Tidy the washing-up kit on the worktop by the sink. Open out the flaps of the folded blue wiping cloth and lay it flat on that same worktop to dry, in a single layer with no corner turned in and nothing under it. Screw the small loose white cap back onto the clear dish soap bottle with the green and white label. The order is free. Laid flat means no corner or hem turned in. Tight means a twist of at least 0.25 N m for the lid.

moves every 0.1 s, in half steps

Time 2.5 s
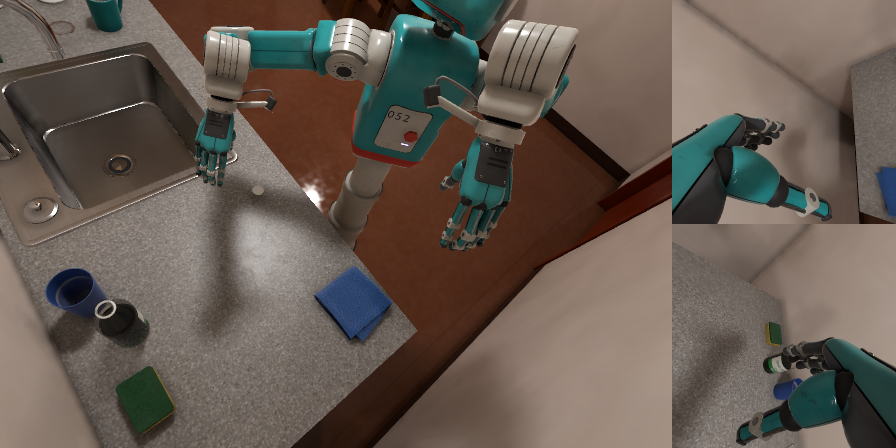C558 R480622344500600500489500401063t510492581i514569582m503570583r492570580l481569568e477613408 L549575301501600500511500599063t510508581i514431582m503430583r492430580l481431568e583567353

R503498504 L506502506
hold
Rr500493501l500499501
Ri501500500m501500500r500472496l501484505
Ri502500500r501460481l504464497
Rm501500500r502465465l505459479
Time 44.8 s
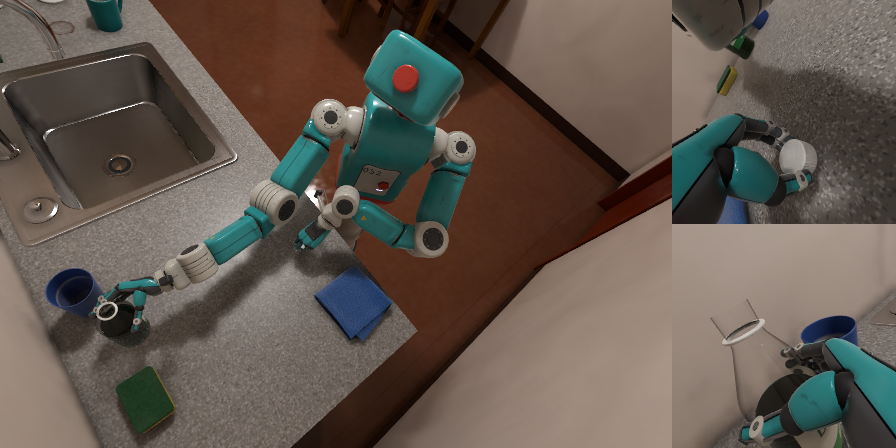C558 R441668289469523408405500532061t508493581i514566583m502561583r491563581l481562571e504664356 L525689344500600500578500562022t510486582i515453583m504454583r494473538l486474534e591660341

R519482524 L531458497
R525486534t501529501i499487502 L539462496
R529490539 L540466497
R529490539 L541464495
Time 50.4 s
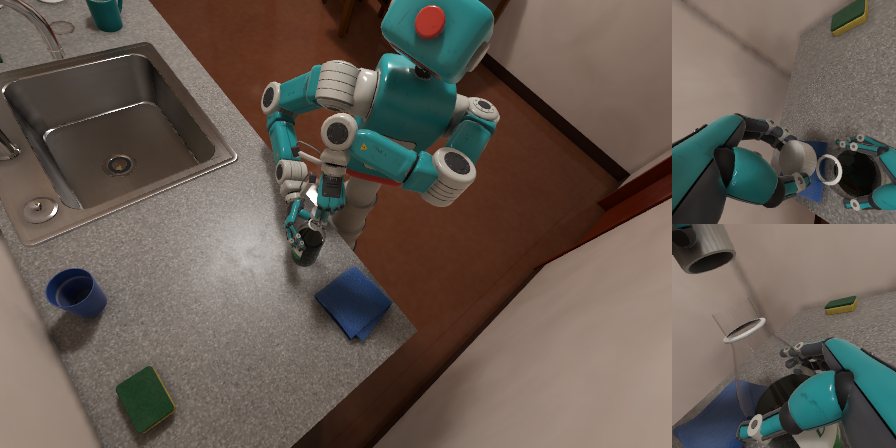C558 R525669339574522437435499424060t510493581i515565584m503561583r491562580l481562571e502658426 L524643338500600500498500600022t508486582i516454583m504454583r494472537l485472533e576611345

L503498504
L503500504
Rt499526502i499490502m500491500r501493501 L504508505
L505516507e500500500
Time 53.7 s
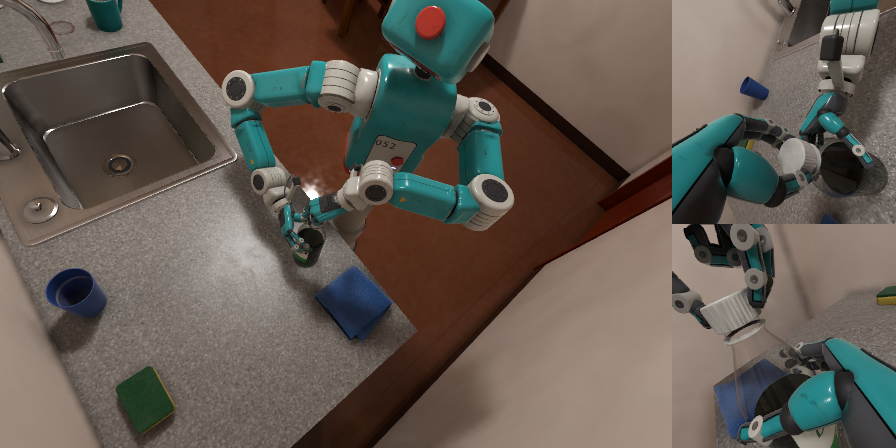C558 R526669339592522468468500405060t509493581i515565584m503561583r492562581l481561571e482642412 L525652340501600500599499515022t510485582i516452583m504453583r494472537l485472533e596616338

R500500500500476500500 L503498504499592502500
R502498501502476501500 L504498505500592500500
R502498501502476501500 L503498506502594501500e454514509
R501500503500478500500 L502498508502590501500e449490514
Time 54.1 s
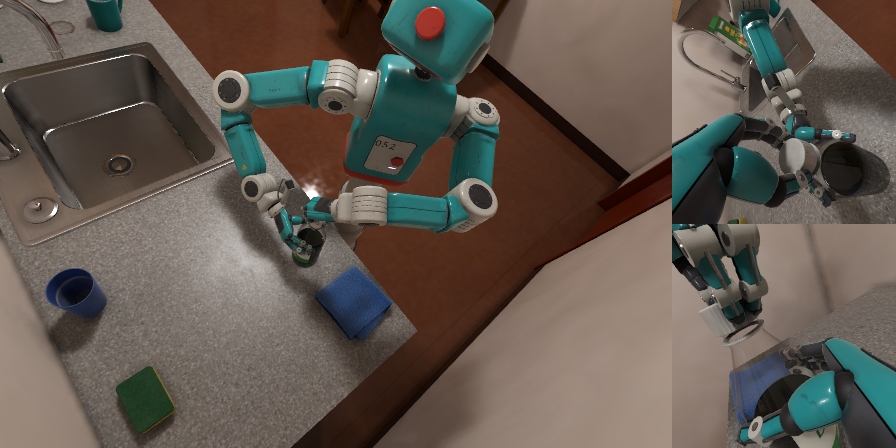C558 R526669338597522487486500401061t509492581i515565584m503561584r492562581l482561571e478637404 L525652339500600500582500443022t510485582i516453583m504454583r494472537l485472533e591620339

R501500503500486500500 L502496508502558501500
L503496506500522500500
hold
Rt501526502i498492501m500493499l499499500
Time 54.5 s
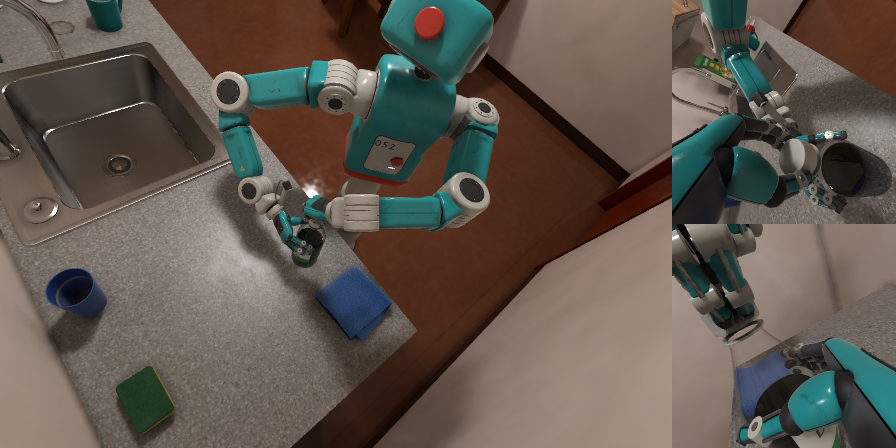C558 R526669339597522491490499400061t509492581i515565584m503561584r492562581l482561571e478636402 L525652340499600500571501430022t510486582i516453583m504454583r494472537l485472533e587619340

Rt502531501i498489501m500491499r500494500 Lt503478493i498512497m499511495
Rt502535500i498487502m500490499l499498501 Lt501492498i499504499m500504498
Rt502536500r500493500 Lt500501500i500499500m500499500
Ri498486502 Lt500503500i501497500m501497500
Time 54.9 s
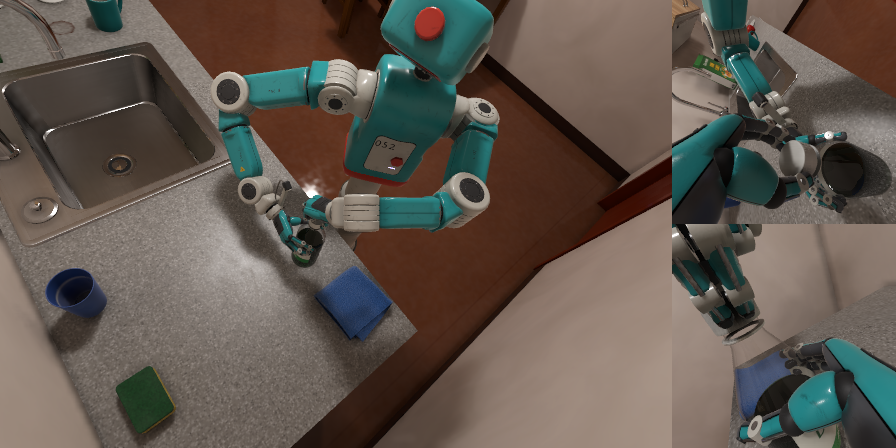C558 R526669338597522491491499400059t510493581i515564584m503561584r492562581l481561571e478636402 L525652340499600500571501430026t509488582i515452583m504453583r494472537l485472533e587619340

Rl500499500 Lt501504500i501495500m500495500
Lt501509500i500490500m500488499r500500501l500501502
Li500493500m500492500r500501504l500501503
Rm501489498l500498501 Lt500504500
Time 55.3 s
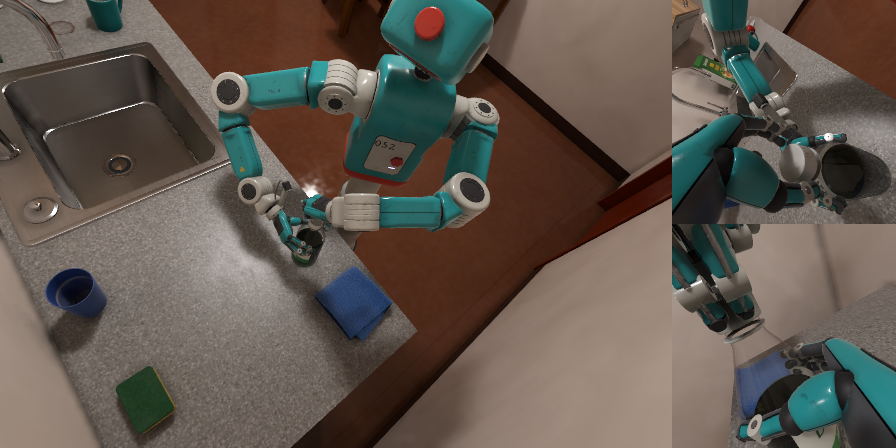C558 R526669338597522491491499400059t511494581i514564584m502561584r492562581l481561571e478636402 L525651340500600500571500430043t510496582i516444583m504443583r494473540l485473535e587619340

L505500503500494500500m500500499r500501502l501501503
L504498502498456499500t500498500m500501499r500501503l501500503
L501498503498416499500l500501503
L503498504500398500500r500500501l500500501e542452493
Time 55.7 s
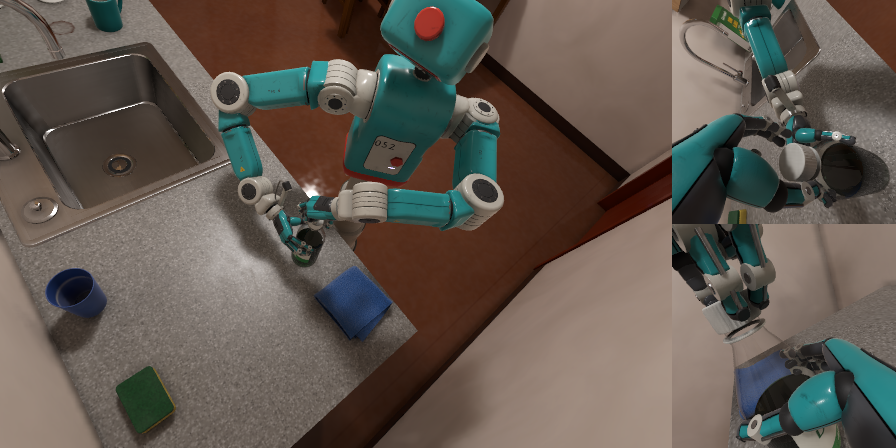C558 R526669338597522491491500400059t511494581i515564584m503561583r492562581l481561571e478636402 L525652340501600499589499455042t510495582i516443583m504444582r494474543l486474538e592617338

L503498504502396501500r500500501l500500501
L503498504502400501500e505444507
L503498504502400501500e491464509
L503498504502398501500
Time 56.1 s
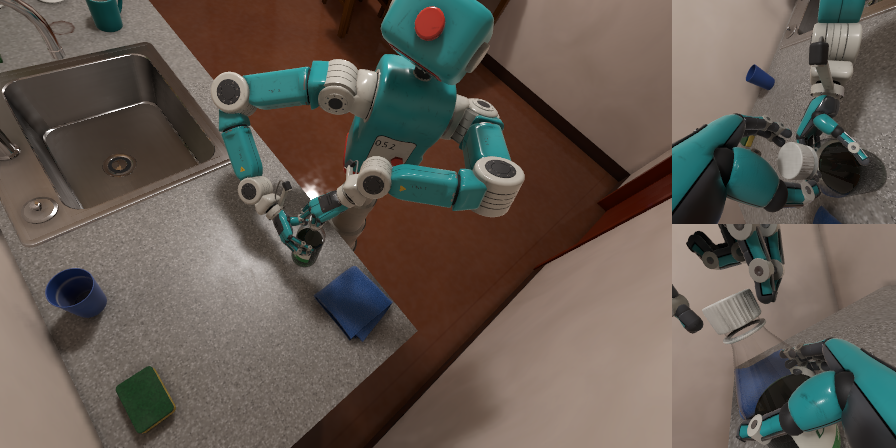C558 R526669338597522491491500400059t511494581i514564584m503561583r492562581l481561571e478636402 L525651340501600500594499535041t510495582i516443583m504444582r494474543l486474539e595605339

Rt500535499i499487501m501489499 L504498502501394503500e461500509
L502498501499392502500e454532505
L502500501499390502500e444560506
L504500502500390500500
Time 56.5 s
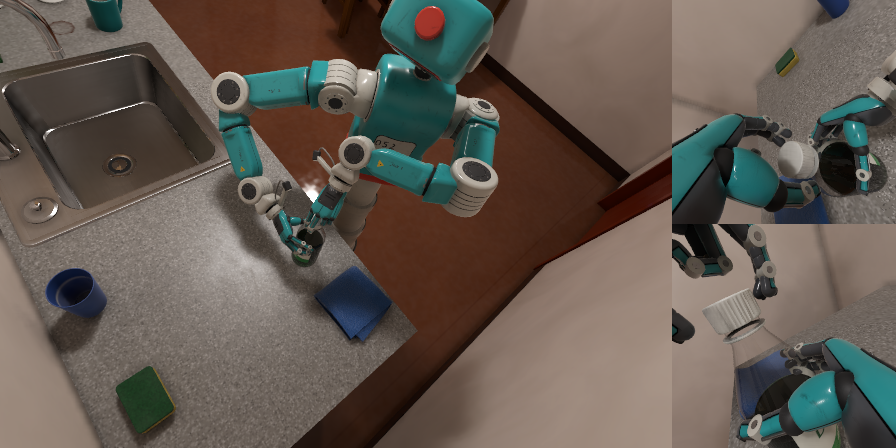C558 R526669338597522491491500400059t510494581i515565583m503561584r492562581l481561571e478636402 L525651340500600500541500591041t510495582i516443583m504444582r494474544l486474539e586610341

L505498503500392500500t500498500i500502500m500502500
L505498503500422500500t500495500i500504500m500505500
R503498504 L505500503500466500500i500504500
Lt500495500i500505500m500505500
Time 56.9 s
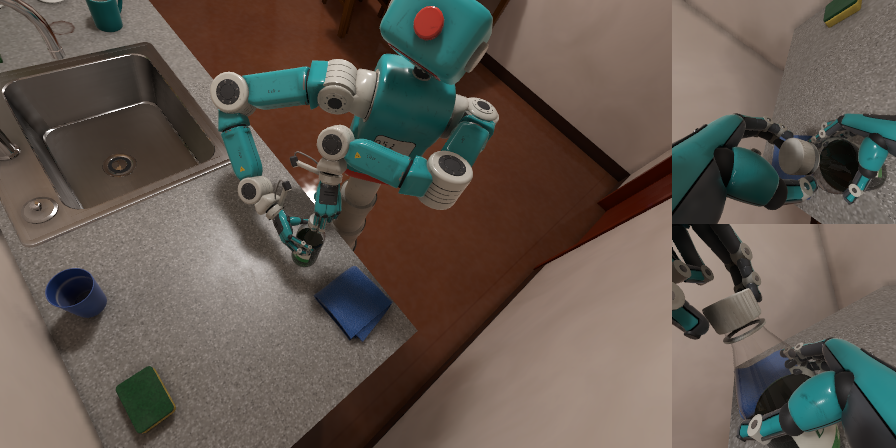C558 R526669338597522491491500400059t510494581i515565583m503561584r492562581l481561571e478636402 L525651340500600500497500600033t510491582i516447583m504448582r494474544l486474539e576613345

Lt500496500i500505500m500505500
Lt500496500i500505500
Lt500496500i500506500m500499500
Lt500496500i499500500
Lt500496500
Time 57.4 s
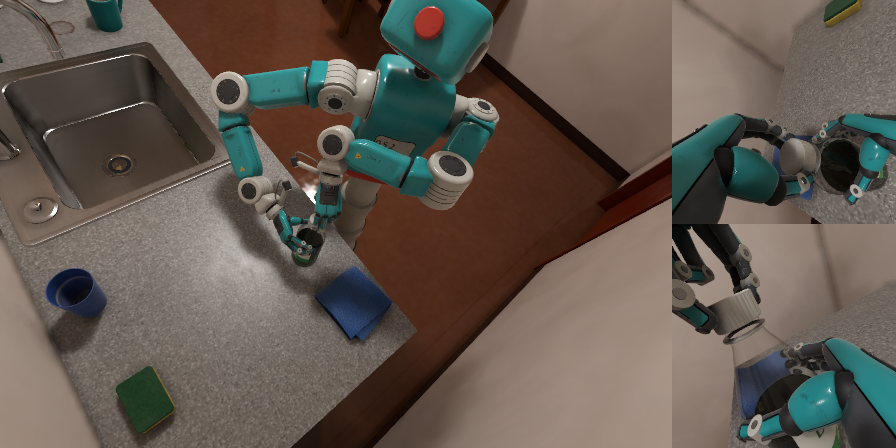C558 R526669339597522491491500400059t510494581i515565584m503561584r492562581l481561571e478636402 L525651340500600500498500600027t510486582i516450583m504449583r494474544l486474539e576613345

Lt500492498i499507498m500505499
Lt502480493i499516496m499512497r500500498l500500498
Lt504469484i498522492m499518493
Lt504468483i497522492
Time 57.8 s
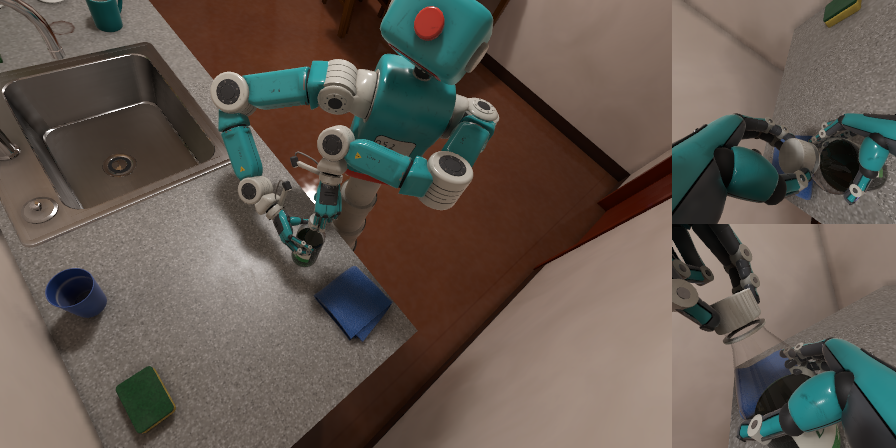C558 R526669339597522491491500400059t510494581i515565584m503561584r492562581l481561571e478636402 L525651340500600500498500600023t510484582i516451583m504451582r494474542l486474538e576613345

Rt499535499l501498501 Lt502477491i498516496m500512496r500500498l501500498
Lt502476490i499517495
Lt502473488i500519494m501513495r500500498
Lt502473487m500514495l500500498
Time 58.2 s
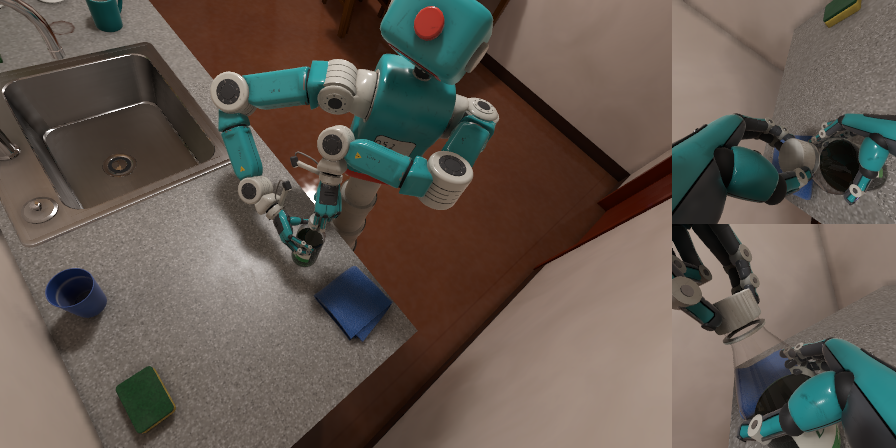C558 R526669339597522491491500400059t510494581i515565584m503561584r492562581l481561571e478636402 L525651340500600500498500600023t511484582i516451583m504451582r494474540l487474536e576613345

Lt501472487r500500498
L504498502500528500500t501471486i498520494
L504498502500568500500t502471485i498520493m501515494
L504498502499592502500t502470485m501515494r499499499l500499499e555494475
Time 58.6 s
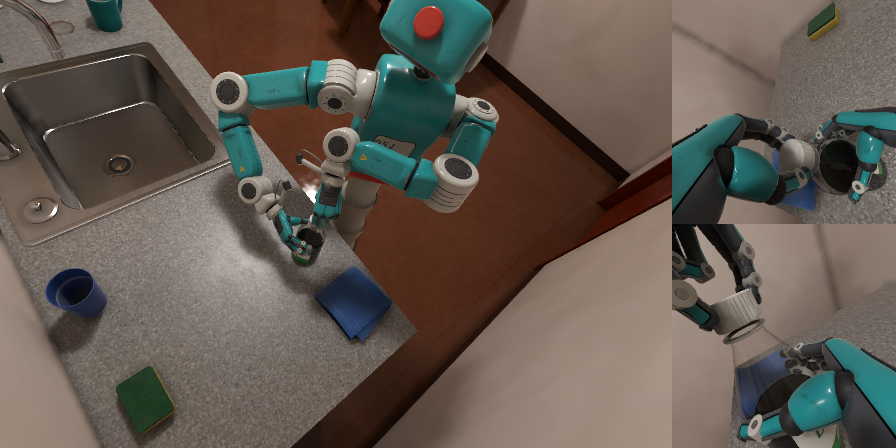C558 R526669339597522491490500400059t510494581i515565584m503561584r492562581l481561571e478636402 L525651340500600500520500598022t511484582i515451583m503451582r494474538l486474535e580612343

L503498504499598502500t502470484
L503498504500598500500t502469484i499521493m499516494
L503498504500598500500t502468483r500499499
L501498503500598500500t503468483m500516493
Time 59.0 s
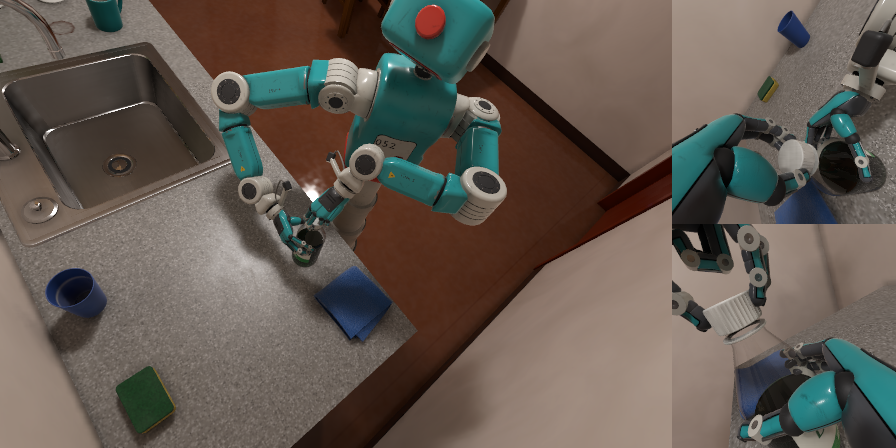C558 R526669339597522491490500400059t510494581i515565584m503561584r492562581l481561571e478636402 L525652340500600500574499567022t509484582i516452583m503451582r493473538l486473534e592613338

L501498503499598502500
L501498503499600502500t506468483i496517494m500517493r500499500
L503498504499600502500
L503498504499600502500t509468483
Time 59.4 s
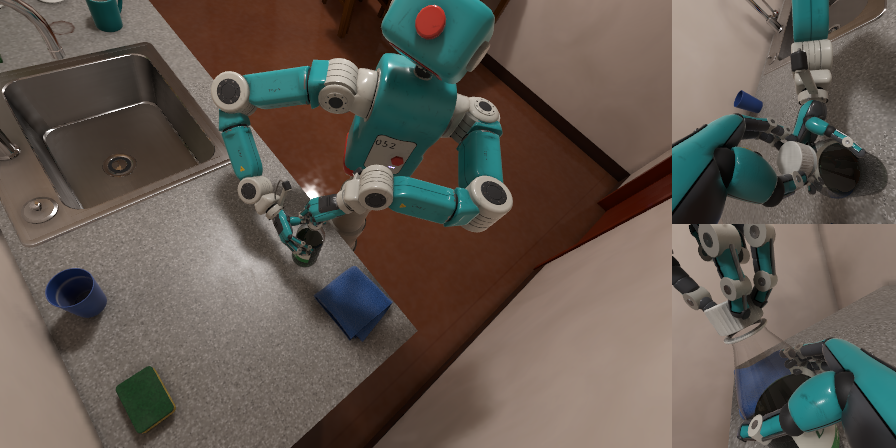C558 R525669338597522491490500400059t510494581i515565584m503561584r492562581l481561571e478636402 L525652340500600501600500493021t506484582i518455583m503451582r493472537l486473534e596617338

L503498504499600502500
L502500505500600500500e445502513
L503500506498600499500t503467482i496518493m502515493e430488519
L503498506499572502500
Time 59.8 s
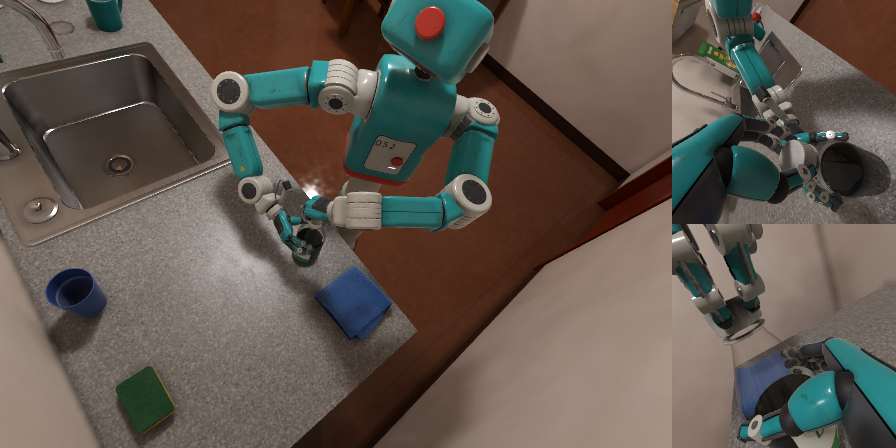C558 R526669339597522491490500400059t510494581i515565584m503561584r492562581l482561571e478636402 L525652340500600500571500429020t517484582i517454583m502455582r493472537l486473534e586619340

L503498506499534502500t496467482m502512495
L505498507500510500500t493467482
L506498506
Lt491467482
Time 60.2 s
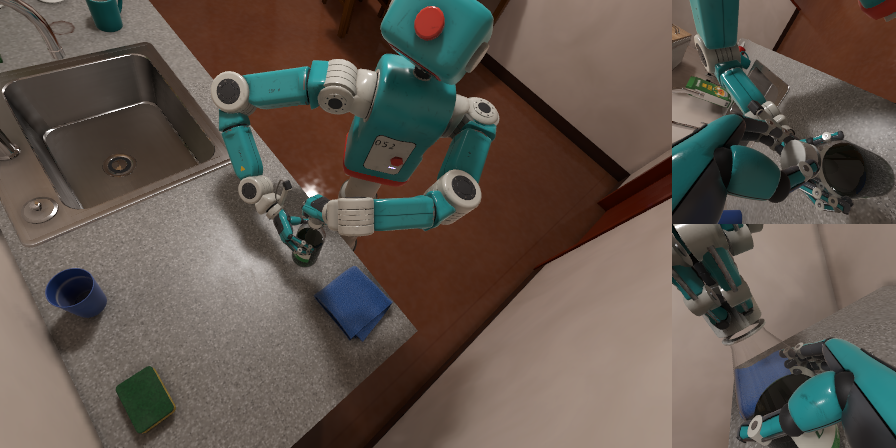C558 R526669339597522490490500400059t510493581i515564584m503561584r492562581l482561571e478636403 L525652340499600501560501420020t519484582i515454583m502455582r493472537l486473534e583620341

Rt501537499r500492501l499497501 Lt493469484i499517494m501511495
Rt501540497i498485501m500488498 Lt496485496i500508498m501505498
Rt501541497m500487498 Lt501500500i500499500m500499500
Rr501493500l500499500 Lt500502500i499497500m500497500
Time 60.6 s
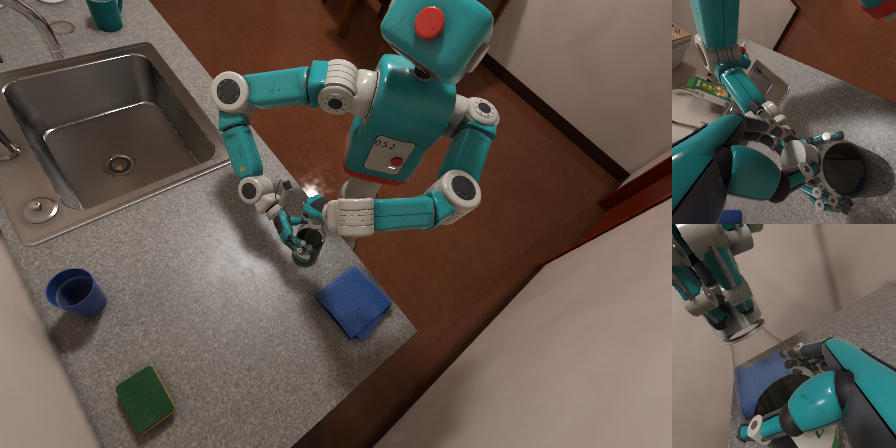C558 R526669339597522490490500400059t510494581i515565584m503561584r492562581l481560572e478636403 L525652340499600501560502420021t519486582i516453583m502455582r493472537l486473534e583619341

Rr501494500 Lt500504499i499495500m500495500
Lt497510500i500490500m500489500r500500501l500501501
Lt493510500i500492500m501492501r500500502l500501504
Lt492506501r500501503
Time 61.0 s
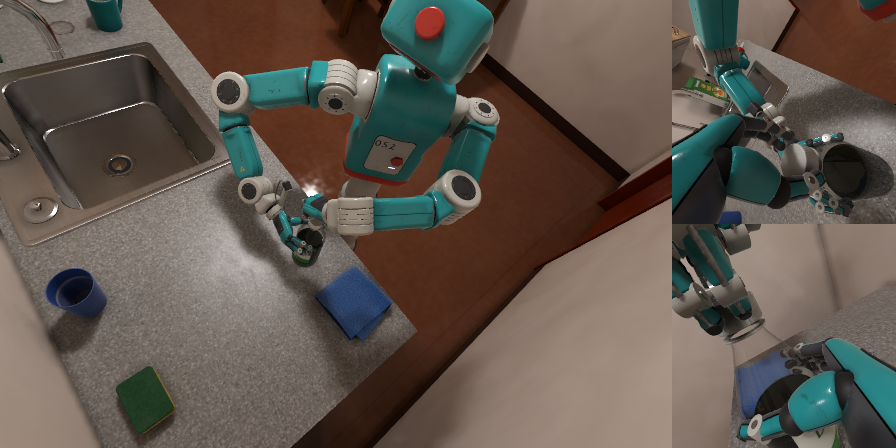C558 R526669338597522491490500400059t510494581i515565584m503561584r492562581l481561571e478636402 L525652340499600501560501420039t517494582i515445583m502445582r494472538l486474535e583619341

Lt494501500i500499500m502498500r500502503l500500502
L504498502498472499500r500501504l500500501
L504500502498432499500r500501503l500500501e548484483
L504500502500408500500t499499500r500500501
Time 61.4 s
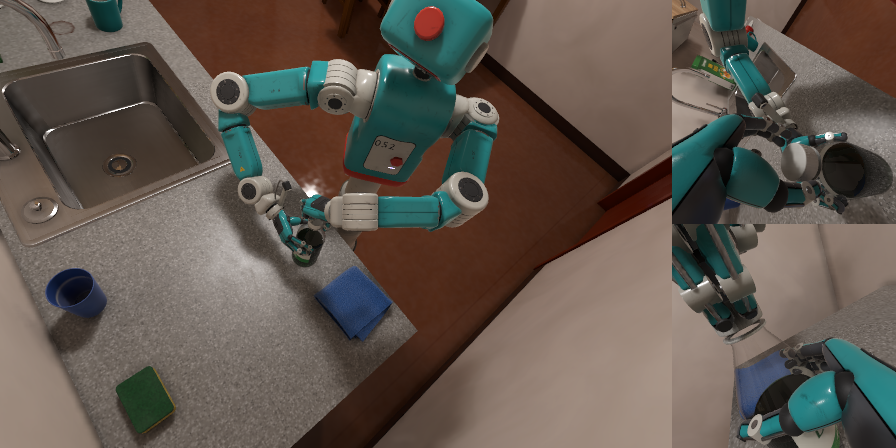C558 R526669338597522491491500400059t510494581i515565584m503561584r492562581l481561571e478636402 L525652340500600499576500435042t511495582i515444583m504444582r494473542l486474538e588618339

L505498503500402500500r500500501l500500501
L503498504502404501500
L503498504502406501500t500499500m500501500l500500501
L503498504502430501500t500495500i500504500m500505500
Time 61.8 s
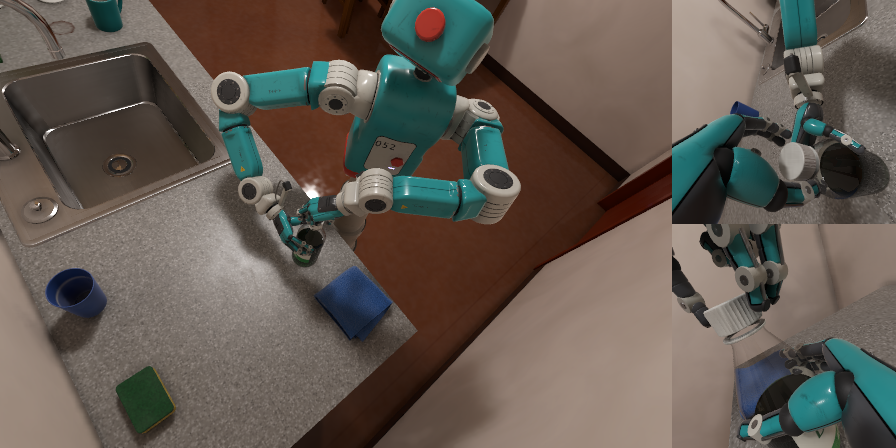C558 R526669338597522491491500400059t510494581i515565584m503561584r492562581l481561571e478636402 L525652340500600499600500500041t510495582i515444583m504444582r494473543l486474539e595608339

L503498504501466503500
L501500503t500495500i500504500m500505500
Lt500496500i500505500m500505500
Ri498484501r500493500l501498501 Lt500496500i500505500m500505500
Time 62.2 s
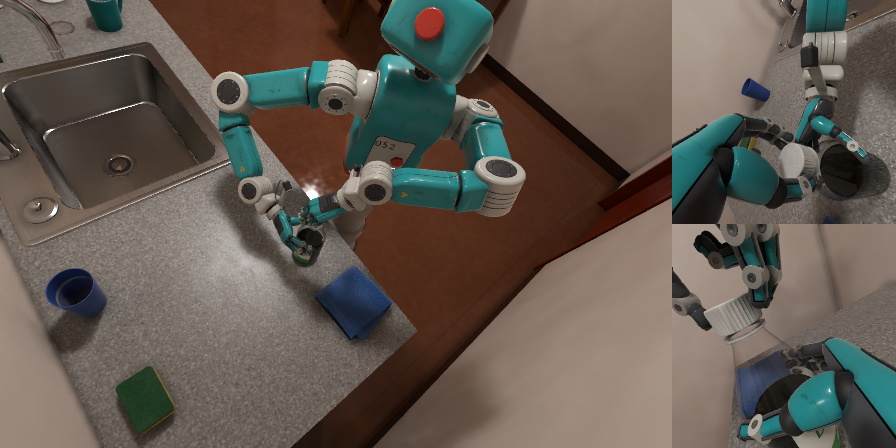C558 R526669338597522491491500400059t510494581i515564584m503561584r492562581l481561571e478636402 L525652340499600500599501514030t510489582i515449583m504450583r494473543l486474539e595605339

Lt500496500i500505500m500505500
Lt500501500i500506500m500505500
Rl501496501 Li500506500m499500500
Li500506500m500499500
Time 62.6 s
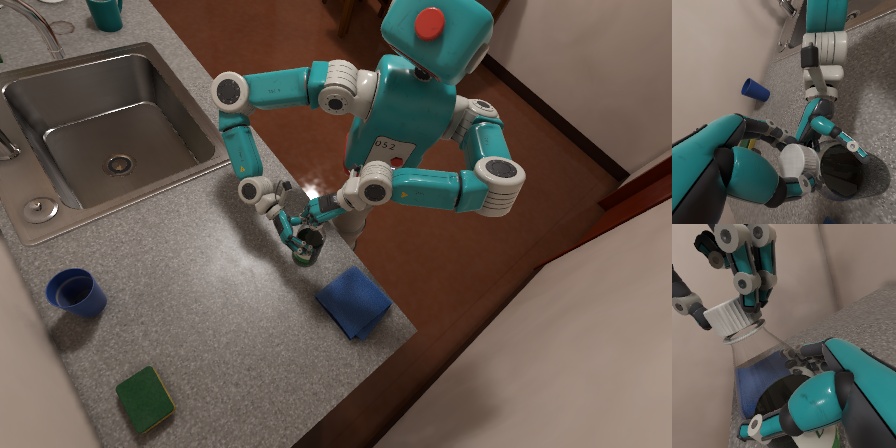C558 R526669338597522491491500400059t510494581i515565584m503561584r491562581l481561572e478636402 L525652340499600500599501514026t510490582i515455583m504453583r494473543l486474539e595605339

Lt500489498i500505498m500505498
Rt500541497l500499501 Lt502474492i499512495m500513495r500500498l501500499
Ll501500498
Lt503473490i498514495m499513495
Rl500496501 Lt503471488i497515494m499514494r500500498
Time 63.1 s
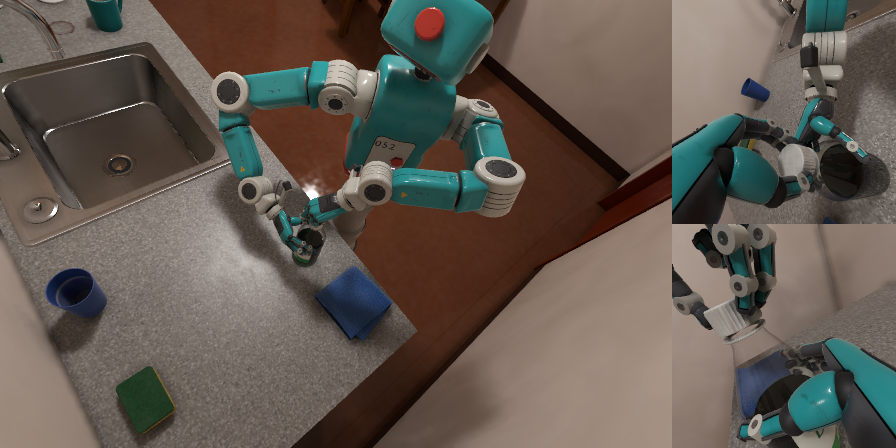C558 R526669338597522491491500400059t510494581i515565584m503561584r491562581l481561571e478636402 L525652340499600500599501514022t510487582i517456582m504454582r494473542l486474538e595605339

Lm499515494l500500498
Lt503470487i497516494m500516493r500500498
Lt504466482i498519492m500518491r500500498
L505498503500514500500t505463479i498521491m500520490l500500498
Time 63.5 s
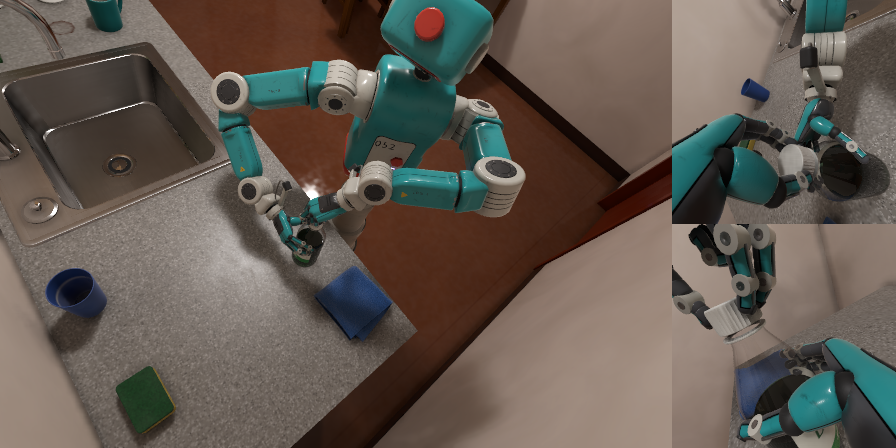C558 R526669338597522491491500400059t510494581i514565584m503561584r491562581l481560572e478636402 L525652340499600500599501514022t510486582i514456583m504454582r494473539l486474536e595605339

L505498503500540500500r500500498
L504500502500556500500i501522490
L503500504500562500500r500499499l500499499
L503498504500546500500t500465480
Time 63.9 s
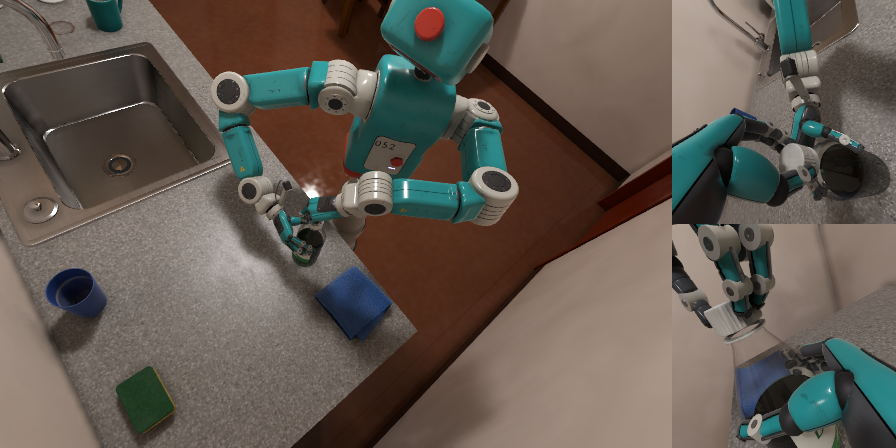C558 R526669339597522491491500400059t510494581i514564584m503561584r491562581l481560572e478636402 L525652340500600500598500480020t516485582i514456583m503455582r494473538l486474534e595612338

L503498504500522500500t496468484i499520491m501517492
Rr501493500l500498501 Lt495465481i499522490m501518491l500499500
Lt494465480i499521490r499499499
Li496519492
